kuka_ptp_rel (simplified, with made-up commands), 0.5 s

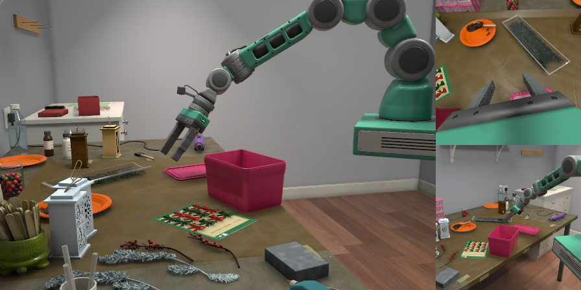R joints -13 29 48 51 -23 18 -27, 691 270 839, 40 47 -79, 79 -61 5, 74. Torso joints 516. Camera 59 1365 1109, 39 -90 -19, -92 -40 -1

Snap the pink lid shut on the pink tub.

PTP_REL {A1 4.09, A2 13.92, A3 -5.71, A4 -9.51, A5 -3.41, A6 2.78, A7 0.37}
